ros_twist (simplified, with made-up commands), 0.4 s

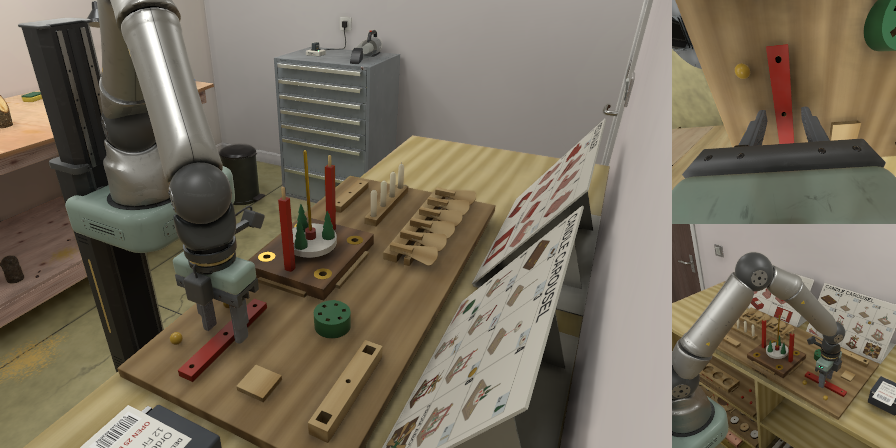R 475 -258 889, 0 3 -100, 100 0 0, 50. Base. Camera 903 -687 1381, -42 77 -48, 88 48 -1

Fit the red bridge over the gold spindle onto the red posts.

twist: {linear: {x: 0.000, y: 0.000, z: -0.022}, angular: {x: 0.00, y: 0.00, z: 0.00}}
gripper: {position: 0.050}
cmd_vel: {linear: {x: 0.000, y: 0.000}, angular: {z: 0.000}}
